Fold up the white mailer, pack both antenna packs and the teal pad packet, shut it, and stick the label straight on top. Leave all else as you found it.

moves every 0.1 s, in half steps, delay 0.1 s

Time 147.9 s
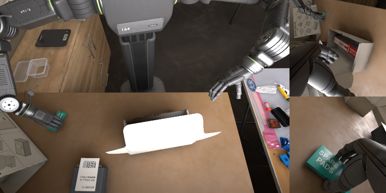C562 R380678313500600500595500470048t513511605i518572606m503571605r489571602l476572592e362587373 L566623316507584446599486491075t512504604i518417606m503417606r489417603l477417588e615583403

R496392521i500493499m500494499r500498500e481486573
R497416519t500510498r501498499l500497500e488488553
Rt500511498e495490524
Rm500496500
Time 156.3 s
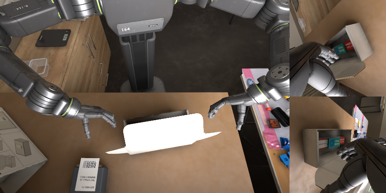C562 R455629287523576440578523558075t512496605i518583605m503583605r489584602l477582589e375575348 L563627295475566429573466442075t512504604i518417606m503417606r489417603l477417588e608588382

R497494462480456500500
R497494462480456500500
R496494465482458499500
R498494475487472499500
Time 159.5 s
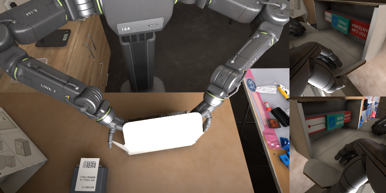C562 R474640279498567426592530524060t510496604i518568606m503567605r490568602l478569592e393570333 L546640291527567431595470509019t513471602i518443604m503438604r490435603l478434592e605590376

R507506506503526486500i500495500m500495500r499495500l499495500 L489506505499474513500t500498500i500503500
R506506504503520486500i500494500m500495500r500495500l498495500 L490506502497482512500t500500501m500503500r500505500l499505500
R504506500501514487500i500494500m500495500r500495500l498494500 L492504501497488512500t501498500i500501500m500503500r500505500l499505500
R504508500501512487500t503506502i500498500m500499500r500494500l498494500 L492504501497490512500t501498500
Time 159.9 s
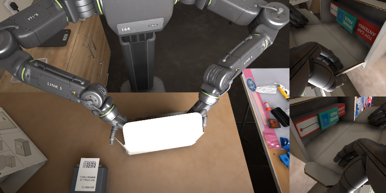C562 R475640280492569428597523511054t509495604i518562606m503561605r490562602l479564591e392576333 L544641292532569434595478522013t512471602i518447604m503443604r490444602l478442592e604593376

R502508499501508487500t504515502i500496499m500499499 L494504501497494512500t502492498i500504499m500503500r500503500l499504500
R502508499503504486500t504523502i500493498m500497499 L494502501497496512500t502488495i500506498m500504499
R502504499503502486500t503524500i500492497m500496498 L496502500497500512500
R502504499502498484500t502519498i500492498m500495499r500498500l499498500 L494502501497502514500t502488496i499505499m500504499r500503500l500503500
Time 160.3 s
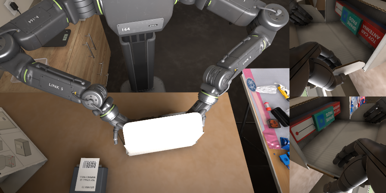C562 R476641281495570429599515508034t512510606i518555604m503558605r490557602l478559591e391580333 L544641292529570434595485526005t513467601i518451603m503448604r490448602l477446592e605595377

R502504499500498485500t502519495i500487498m500488499r500493500l499493500 L494502501496504515500
R502504499500496485500i499488498m500488499r500488500l500488500 L494502501496504515500i500504500r500503500
R503502501501496487500t501511497i499490499m500489499r500488500l500488500 L496502500496504515500t502491497i500506499m500502500r500503500l500502500
R503502501503496486500t501511497i499493499m500492499r500489500l500490500 L497504499497506514500t502490497m500503500l499502500
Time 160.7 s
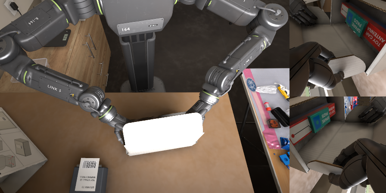C562 R477642280503570429599506510005t513526602i517541602m503546603r489548603l477550592e389582335 L542642292522570432597494524000t513464601i517452604m503451603r490451603l477449592e605596379

R503502501502498488500t501510497i500494499m500494499r500492500l500492500 L497504499496504511500t502490496i500507498r500502500l499503500
Rt502512497i500493499m501495500 Lt502489496m500503500r500502500
Rt502513496i500492498m501495500r501496498 Lt502488495i500508497r500502500l500502500
Rt502515495i499492497m500495499r501496498 Ll500502500
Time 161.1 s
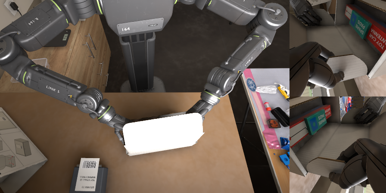C562 R477642281508570429599500511000t512527603i517538603m504540604r489541603l477541592e387584336 L542642291516570431597500523000t512464602i518453604m503453604r490453603l477452592e606597380

Rt503517494i499491496m500494499 Lt503487495i499509497m501503499r500502499
Rt503518494i497493497r500498499 Lr500504498
hold
Ri499493496r501497499 Lr500502499
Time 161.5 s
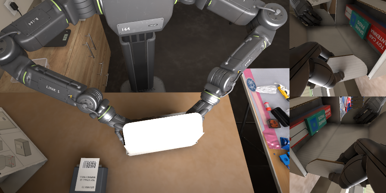C562 R477642281508570429599500511000t512526603i518536603m503538605r489540603l477540592e387584336 L542642291516570430597500522000t512464602i517453604m504453604r489454602l477454592e606597380

hold
hold
R500502500497504499500 L497504499500496500500
R499502503495512498500 L494502501496490500500
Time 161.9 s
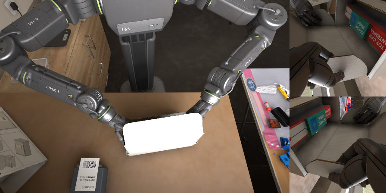C562 R477642281508570429599500511000t512526603i516536603m504538605r490540603l477540592e387584336 L542642291516570430597500523000t512464602i517453604m504453604r489454602l477454592e606597380

R497500503493520499500 L491502499493486499500
R498498505492524497500 L491502499490482498500e492524497
R496502511485520496500 L491504504484486498500e493530505
R495506518476512495500 L491508515477490497500
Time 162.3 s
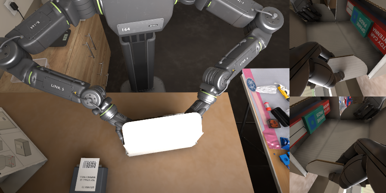C562 R477642281501567426600500501000t512526603i516536603m503538605r490540603l477540592e387589337 L541642291522567429595501530000t512464602i517454604m504453604r489454602l477453592e605600380

R493510525469504494500t504519493m501494496r500498499 L493512525472496495500
R495512528467502495500 L495514528467498495500t504486494i500509496
R495516528467500495500 L495516528467500495500
R494516527467500495500 L497518528465500495500
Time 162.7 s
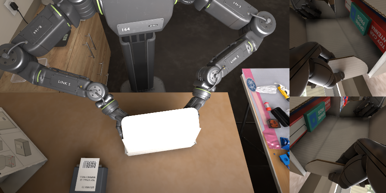C562 R476643285501554416600497499000t512526603i516536603m506538605r489540603l477540592e384598341 L540643294525555420595504532000t512465602i517454604m504453604r489453603l476453592e605607385

R494518527467498495500 L498520527466502493500
R495520524465498495500t505519493m498493496 L498520527466502493500
R495522524465498495500 L498522525466502493500
R494522522465498495500 L498522525466502493500
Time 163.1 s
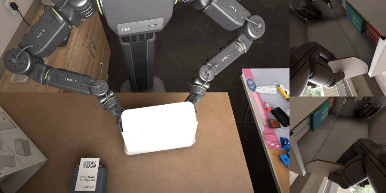C562 R476646288503537407600494500000t512526603i516536603m506538605r489540603l477540592e382607346 L539646298526538411595507530000t512465602i517454604m504453604r489453603l476453592e604616393

R494522522468496496500 L501522522468502492500
R495520518471496497500 L500520520470504491500
R494520516473496498500e502526519 L500518515473504492500
R495518513476496500500m499492495 L502518514475504493500t504485493r500502499l501502499
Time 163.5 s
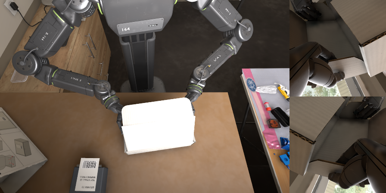C562 R475648291505520402600492504000t513526603i516536603m505538605r489540603l477541592e382614352 L539648301525520405596508527000t513465602i517454604m504453604r489453603l476453592e601625401

R494518511476496500500 L501516513475504493500
R493518509478494501500 L503518512477504492500e451560554
R494514507483496501500i500492496m500493495 L504516509483502492500e459548542
R495510504 L503512507
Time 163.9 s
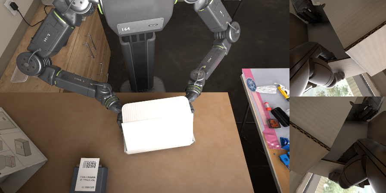C562 R474651293508507401599493508000t512526603i516537603m504538605r489540603l477540592e382618354 L539651303522506403597507523000t513465602i517454604m504453604r489452603l477452592e595634410

hold
Ri498492496m500491494
hold
Lt504484493r501503499l500501500
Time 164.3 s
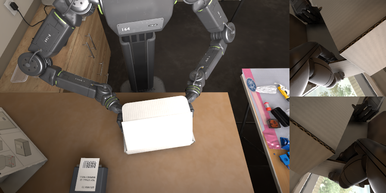C562 R474652293509504400599494509000t513527603i518537603m504538605r489540603l477540592e382619355 L539652303522504403597506522000t512465602i517454604m504452604r489452603l477452592e592638413

Ri499491495m501493496 L501498502500500500500
hold
hold
Ri499491496m500490494 L498500501
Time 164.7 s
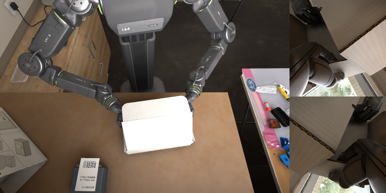C562 R474652293509504400599494509000t513527603i517537603m505538605r489540603l477540592e382619355 L539652303522504403597506522000t512464602i517454604m504452604r489451603l476452592e592638413

L499498503
hold
Rm501492495
hold
Lt504486494i500508497r500502499
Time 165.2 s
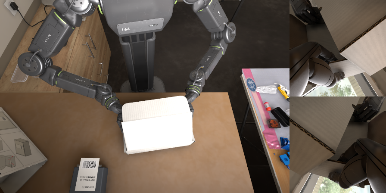C562 R474652293509504400599494509000t513527603i517537603m503538605r489540603l477540592e382619355 L539652303522504403597506522000t512465603i518454604m504452605r489451603l476452592e592637413

Lt502494498i500503499m500501500r500501500l500501500
L500500500t500501500i500499500m500499500r500499500l500499500
Ri499491495l499501500 Lt500501500m500499500
Lt500502500i500498500m500498500r500498500l500498500
Rt505517494l500499500 Lt500502500i500498500m500498500r500498500l500498500
Lt500505500i500495500m500496500r500495500l500495500
Lt500507501i500494500m500496500r500494499l500492499
